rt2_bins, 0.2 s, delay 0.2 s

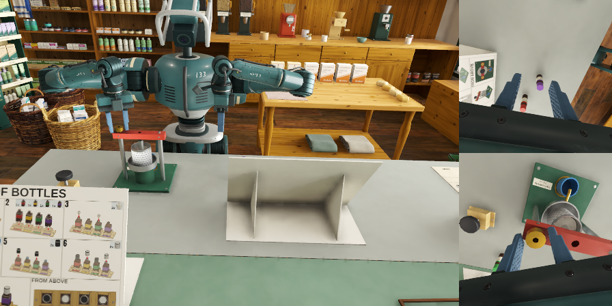R 369 -207 225, 0 0 -100, -47 88 0, 40. L 347 149 233, 1 0 -100, -100 2 -1, 46. Base. Camera 1395 162 688, -88 2 -47, 0 100 3

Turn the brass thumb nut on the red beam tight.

0 128 128 128 128 128 97 255 128 128 128 128 128 128 149 128 128 128
